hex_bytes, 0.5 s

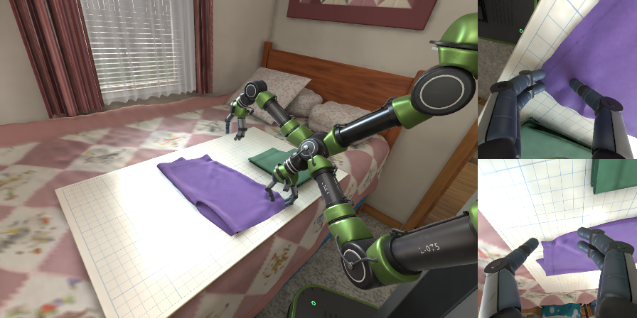R 15 472 977, -15 98 -15, 63 -2 -77, 60, tips 0 -39 145, 12 38 147, -12 38 147. L 211 578 660, 2 100 0, -97 2 22, 36, tips 0 27 145, 12 -26 147, -12 -26 147. Base. Camera 614, 5 53 85, 100 -9 0

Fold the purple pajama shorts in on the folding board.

80080080080080080086B800800800800800800800800800801803820800800800B9C8007DC7F680081B7FA8008267F9800800800
